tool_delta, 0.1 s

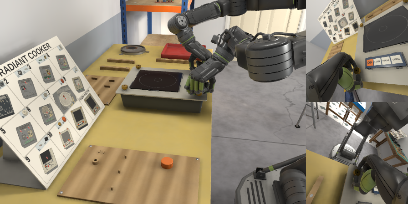R 197 439 1068, 0 100 0, 92 0 -40, 10, tips 17 28 106, 18 63 108, 6 43 74, -10 40 66, -21 39 59. L 160 438 862, 0 100 -1, 96 1 28, 12, tips 17 -27 106, 18 -63 108, 6 -43 74, -10 -40 66, -21 -39 60. Base. Camera 506, 0 47 88, 100 0 0

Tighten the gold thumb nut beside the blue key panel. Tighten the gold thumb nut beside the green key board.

R500500500500500500497t500504500i500501500m500500499r500500500l500500500 L500500500500500500499t500499499i500502500m500500500r500500499l500499499 B500500500
